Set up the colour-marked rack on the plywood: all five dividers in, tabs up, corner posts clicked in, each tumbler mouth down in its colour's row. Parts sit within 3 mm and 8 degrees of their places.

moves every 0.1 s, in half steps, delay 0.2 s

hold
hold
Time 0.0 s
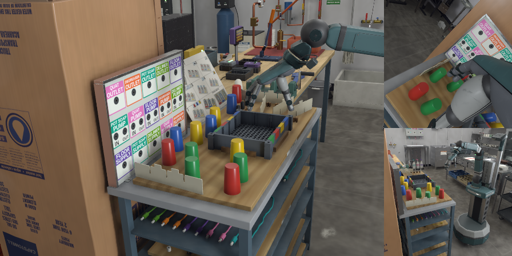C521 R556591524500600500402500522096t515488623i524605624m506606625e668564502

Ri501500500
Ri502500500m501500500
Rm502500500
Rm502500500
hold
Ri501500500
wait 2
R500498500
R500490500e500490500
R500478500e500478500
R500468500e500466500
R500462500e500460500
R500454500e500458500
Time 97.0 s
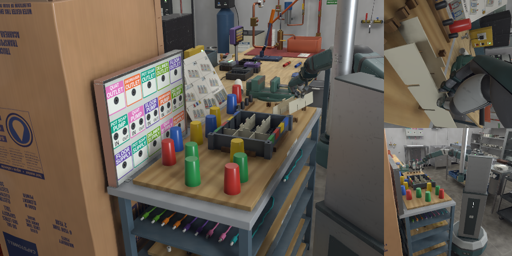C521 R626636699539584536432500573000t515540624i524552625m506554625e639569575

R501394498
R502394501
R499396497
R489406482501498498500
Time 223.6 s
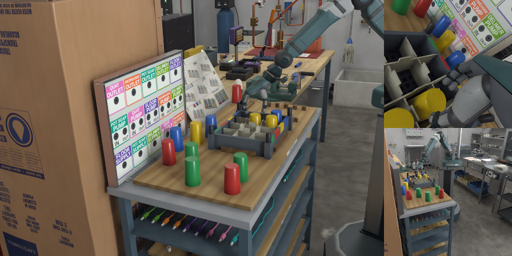C521 R563632645499600500400499507055t515512624i524582626m507582626e661526642

R493488607499520502500
R493496609501520503500
R493500609501518503500
R495502610502518501500
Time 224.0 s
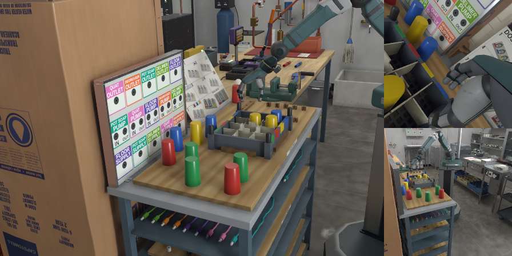C521 R561628667499600500402499521056t515511624i524582626m507582626e662526649

R495500610502518501500
R495500610501518503500
R495500610501518503500
R495500608502516501500
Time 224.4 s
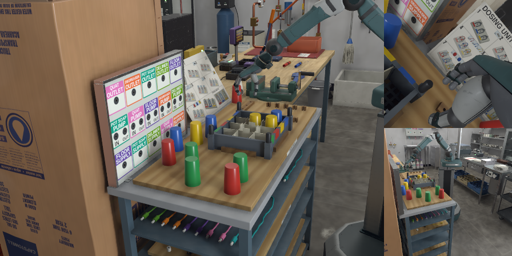C521 R560629690498600501406498534056t515511624i524582626m507582626e660530658

R495500608502516501500
R495500610501516503500
R495500610501516503500
R495500608501514503500
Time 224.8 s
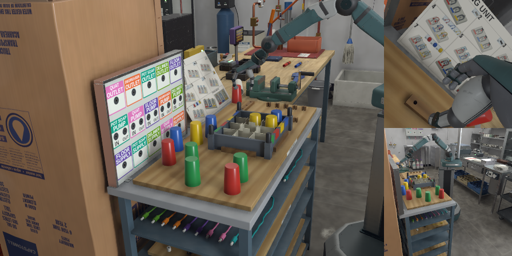C521 R559629713497600501411497545056t515511624i524582626m507582626e657536667

R495500608502514501500
R495500608502514501500
R495502608501514503500
R493508607501512503500
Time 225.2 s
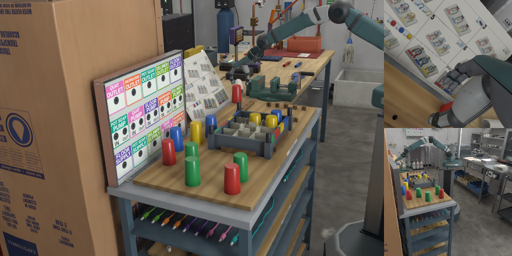C521 R557629736497600502416496555056t515511624i524582626m507582626e654547677

R496518600501510503500
R496530575501508503500
R499536546
R499524521502502501500
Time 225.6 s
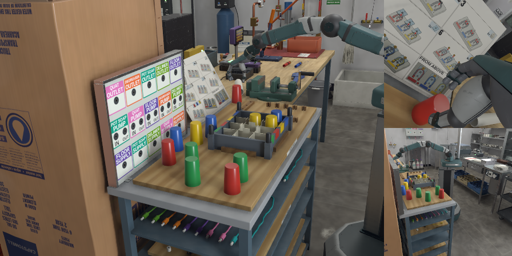C521 R556632755496600503421496561056t515511624i524582626m507582626e652559685

hold
hold
hold
R502512501
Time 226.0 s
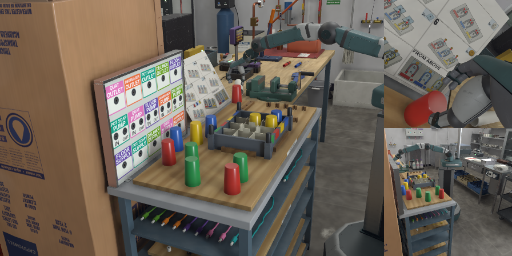C521 R556636759496600503422495562057t515511624i524582626m507582626e651567688

R502526501
R500530500
R500526500
R500516500
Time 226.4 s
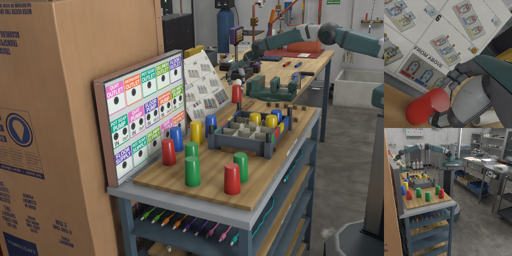C521 R556640759496600503422495562057t515511624i524582626m507582626e651569689

R500506500
hold
Rt500506500i500495500m500495500
hold
Ri500495500m500495500
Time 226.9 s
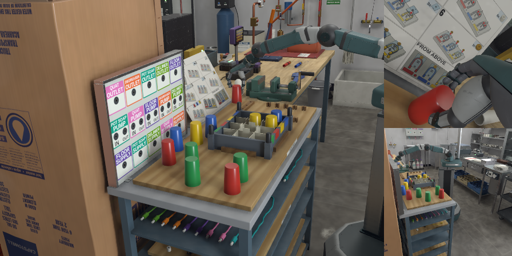C521 R556642759496600503422495562056t515511624i524582626m507582626e650570689

Rt500504500i500495500m500494500
Rt500504500i500494500m500494500
Rt500504500i500494500m500494500
Rt500499500i500497500m500499500
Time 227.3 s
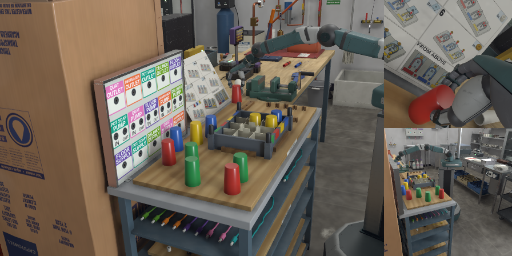C521 R556642759496600503422495562043t515517625i524575626m507575626e650570689

Rt500504499m500498499
Rt501509498i499497499m500497498
Rt501513498i499496499m500495498
R500494500t501511499
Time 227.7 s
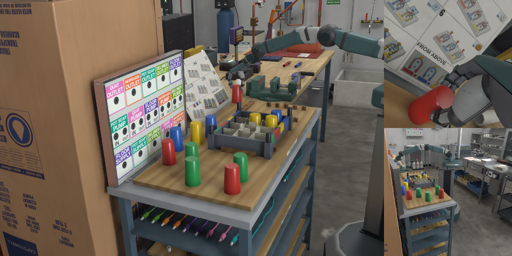C521 R556642759496600503422495562041t515517624i524573626m507573626e650570689

R501470498t501511499i499494499m500494499
R501440496
R504416482500498500500
R505406466500496500500
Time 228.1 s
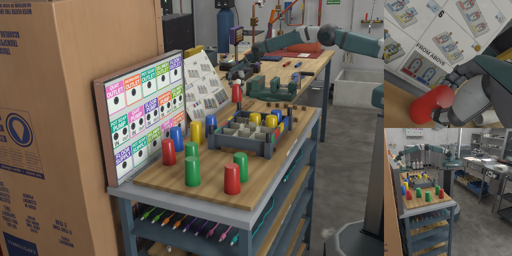C521 R556638759496600503422495562039t515518624i524573625m507573625e651566688

R507414443500494500500
R509428423500492500500
R510444406498490499500
R510460400498488499500
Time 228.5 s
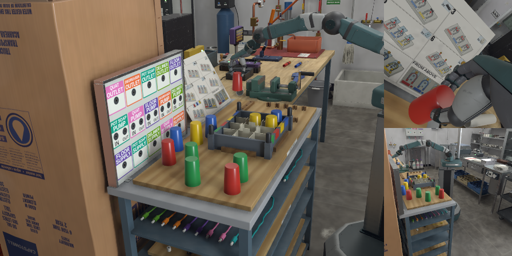C521 R557620750495600503420494559039t515518625i524572625m507572625e656549681

R510474396500486500500
R509484393500486500500
R510490389499486497500
R510496389499486497500
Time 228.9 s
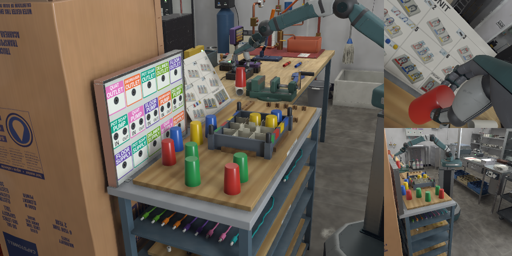C521 R560612728495600503415494552039t515518625i524572625m507572625e662534669

R510498389498484499500
R510500389498484499500
R510500389498484499500
R510500389500484500500t500511498i500495499
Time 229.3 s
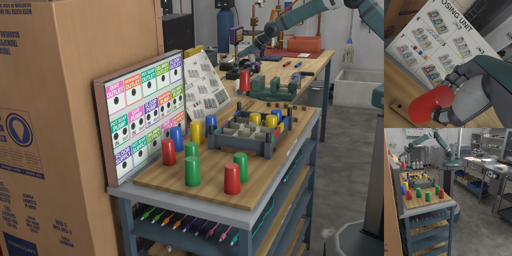C521 R562611705495600503409494542039t515518625i524572625m507572625e667525659

R510500387500482500500
R510500387499482497500
R510498389499482497500
R510498387500480500500
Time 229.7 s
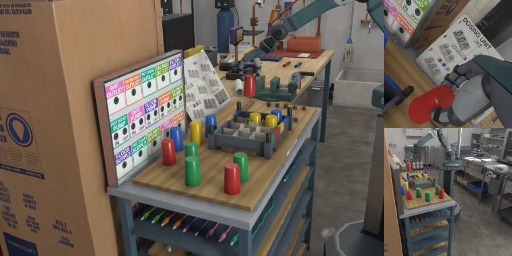C521 R564611682494600502405494530039t515518624i525572625m507572625e671520651

R510500387500480500500
R510500387498480499500
R510500387498480499500
R510500387498480499500
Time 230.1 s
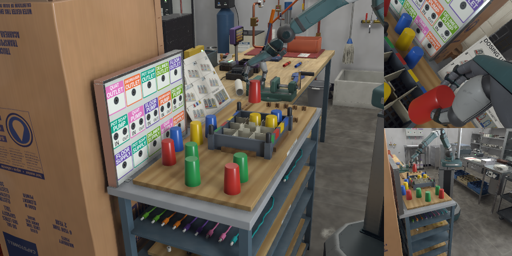C521 R566611658495600501401495516039t515518624i525572625m507573626e675517644

R510500387500480500500
R512504388500478500500
R511516392500480500500
R510530400498482499500
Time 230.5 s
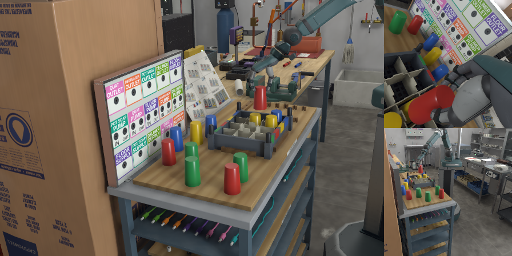C521 R569611635495600500400495500039t515518624i525572625m507573626e676516637

R506546432498488499500
R503550467
R502534488500498500500
hold
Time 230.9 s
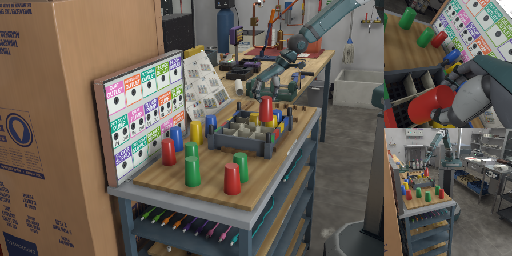C521 R570619618495600500401495489039t515518624i525572625m507573626e672518633

hold
R501498498
hold
hold
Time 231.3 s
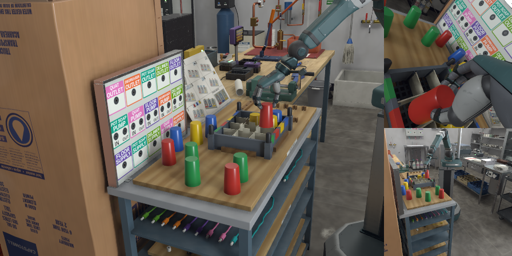C521 R570622617495600500401495488039t515518624i525572625m507573626e672519633

R500526500
R498556499
R498572499
R500574500
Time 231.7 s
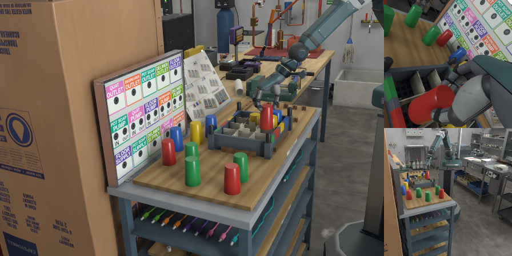C521 R570627617495600500401495488039t515518624i525572625m507573626e669521632

R502560501
R500540500
R500518500
R500504500
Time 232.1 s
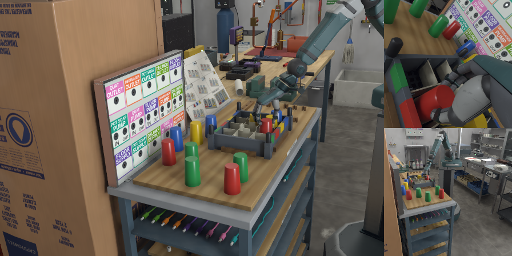C521 R570640617495600500401495488039t515518624i525572625m507573626e662526631

hold
hold
Rt500506499i499498499m500497499
Rt500499500i500499500m500499500
Rt500498500i500502500m500502500
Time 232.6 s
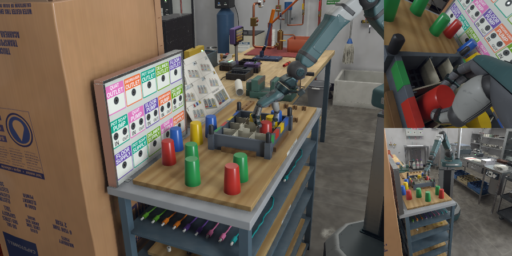C521 R570641617495600500401495488039t515518624i524572625m507573626e661526631

Rt500496500i500504500m500504500
Rt500495500i500508500m500508500
Rt500496500
Rt500499500i499503500m500503500
hold
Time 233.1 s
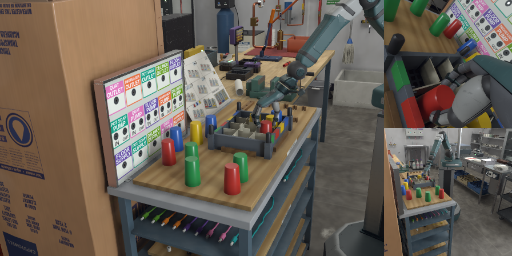C521 R570641617495600499401495488051t515513624i525579625m507579626e661526631

R499486504t500501500
R494458511500502500500
R483446532500508500500t500498500i500502500m499502500
R464454564499514497500
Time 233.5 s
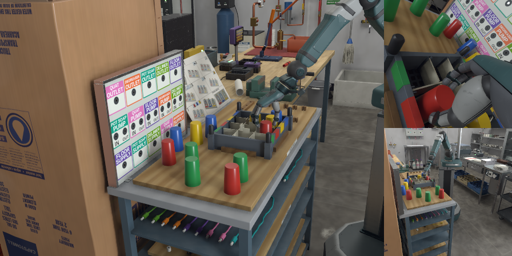C521 R570639618495600500401495489052t515513624i524580625m507580626e663524632

R449474588499518496500i500502500
R445490600501518496500
R447498602501518496500
R447498602501518496500
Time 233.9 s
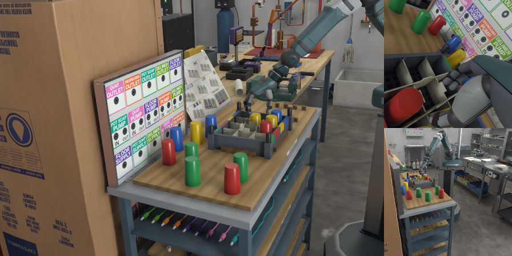C521 R562630632497600500400497499056t515511624i524582625m506582626e661526638

R450500593501516498500
R460500575501512498500
R475500551500508500500
R490500524
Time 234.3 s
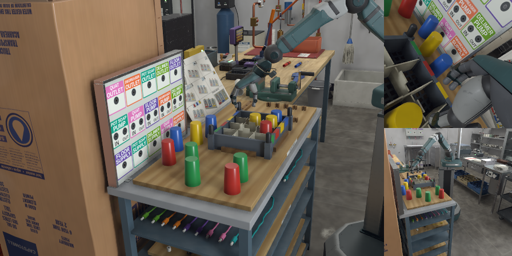C521 R551630652500600500401500511056t515511624i524582625m506582626e654532645

hold
hold
hold
B502500504
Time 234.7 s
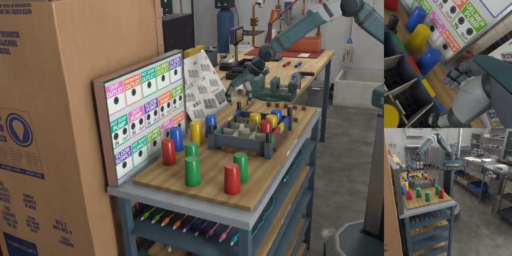C521 R549630656500600500401500514056t515511624i524582625m506582626e654533646

B510500514
B521501528
R497502495 B531501543
R498502493 B539502554
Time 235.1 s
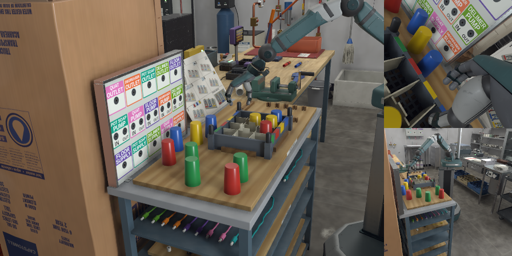C521 R548630653499600500401499512056t515511624i524582625m506582626e653533644

B546503564
B550503570
B552503571
R500500500 B551503571
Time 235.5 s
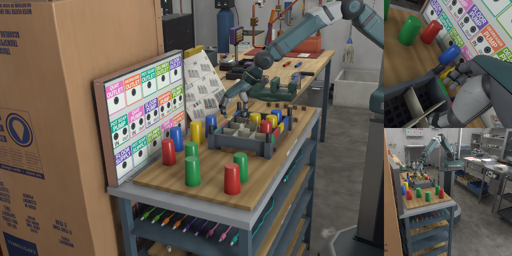C521 R537630605500600499400499494056t515511624i524582625m506582626e641533612

B548503569
B543503561
B537502550
B527501536
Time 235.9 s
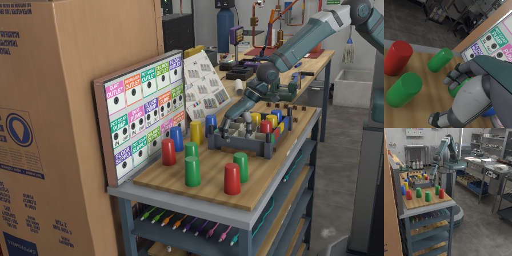C521 R536630550500600500404500473056t515511624i524582625m506582626e637533579

R501498504500500500500 B516501522
B507501508
R501498504 B506501492
B514500478
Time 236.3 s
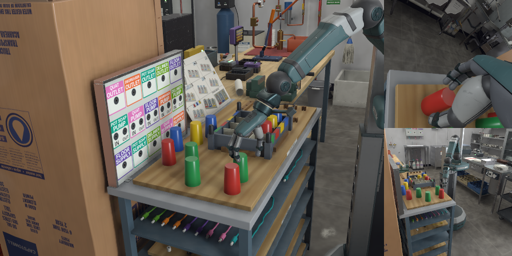C521 R540630525500600500407500464056t515511624i524582625m506582626e637533567

R499502497 B524500463
R497502495 B533499449
R498502499 B541498437
R497500503 B546498429
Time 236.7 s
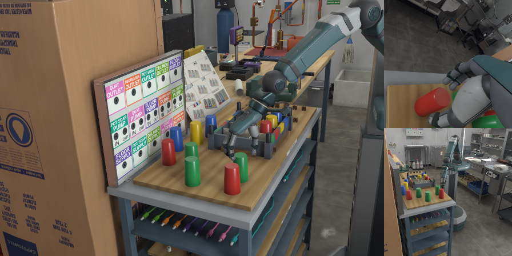C521 R534630529500600500405499469056t515511624i524582625m506582626e633533566

R498502499 B548497426
B549497424
B548497425
B545497431
